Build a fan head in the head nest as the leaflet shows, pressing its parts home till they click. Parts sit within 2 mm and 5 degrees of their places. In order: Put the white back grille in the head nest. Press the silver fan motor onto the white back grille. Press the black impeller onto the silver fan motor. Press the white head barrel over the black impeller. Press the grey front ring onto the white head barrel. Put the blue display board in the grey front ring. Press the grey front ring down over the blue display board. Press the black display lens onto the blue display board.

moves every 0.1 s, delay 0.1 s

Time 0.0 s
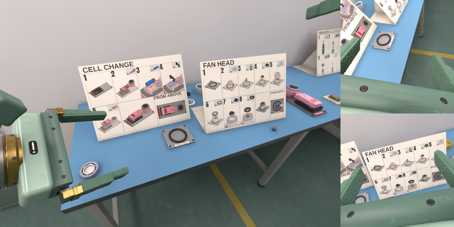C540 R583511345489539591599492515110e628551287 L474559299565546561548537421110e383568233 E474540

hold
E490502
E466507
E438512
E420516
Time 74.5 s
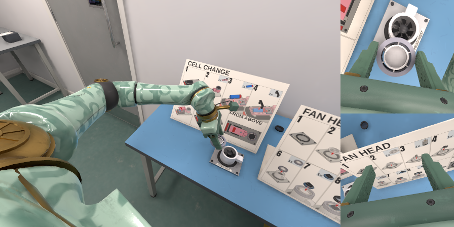C544 R631565308530588536577500437074e618519217 L550626339544588485467500406058e451570340 E540544

L525507486500513500500
L519505490501510500500
L509502495501505500500
L502500498
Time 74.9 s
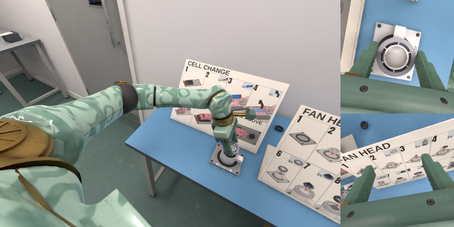C544 R631565308530588536577500437074e618519217 L560629334540589477450500413058e465572339 E540544

hold
hold
L500503499499501500500
L500507498499502500500
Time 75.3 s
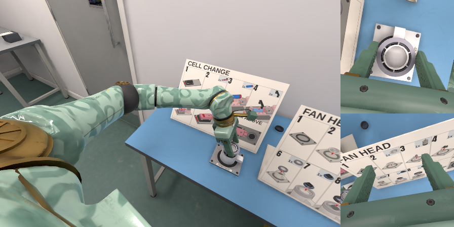C544 R631565308530588536577500437074e618519217 L560629334540589477450500414058e466572339 E540544

L500509498
L500508499
L500507500
L499506500
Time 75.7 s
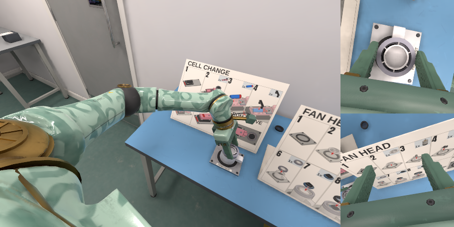C544 R631565308530588536577500437074e618519217 L560633333540588476448500414058e467574338 E540544

L499506499
L499508499
L499512499
L499514499
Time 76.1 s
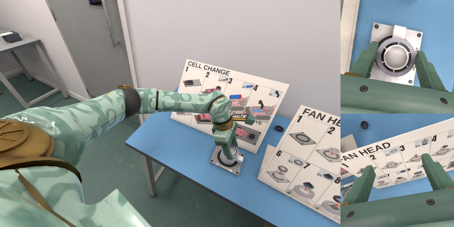C544 R631565309530588536577500437074e618519217 L560634334540588476448500414058e468574338 E540544

L500514500
hold
hold
L499507500
L499502499501500501516
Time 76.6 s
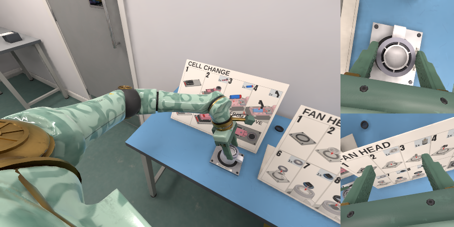C544 R631565309530588536577500437074e618519217 L561634334541588475448500414058e468574338 E540544

L500500499
hold
hold
L499499500
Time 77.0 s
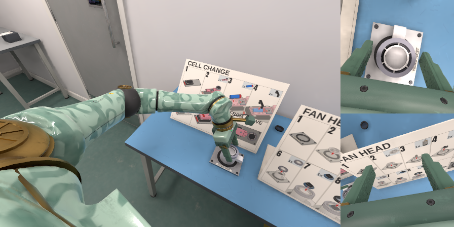C544 R631565308530588536577500437074e618519217 L560634333540588476448500414074e467574337 E540544

hold
hold
hold
hold
hold
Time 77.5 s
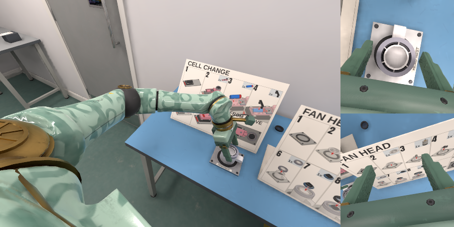C544 R631565308530588536577500437074e618519217 L560634333540588476448500414074e467574337 E540544

L497488500500499500500
L492475502500498500460
L478469509500494501460
L464471515501491502475
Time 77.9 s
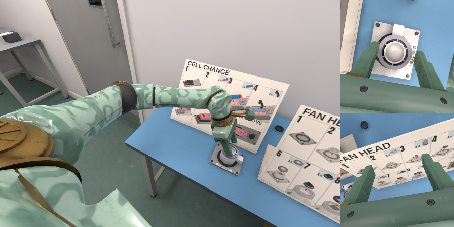C544 R631565308529588536577500437074e618519217 L555625335541589478453500412034e461570340 E540544

L456473519501489502500
L453475520500487502500
L452477519500487502500
L452478519500488502500
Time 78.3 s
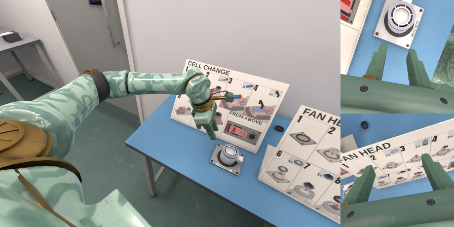C544 R631565308530588536577500437074e618519217 L536614343542590487470501405032e441562342 E540544

L452479519500488502500
L451479520500487502500
L451480520500487502500
L451480519500487502500
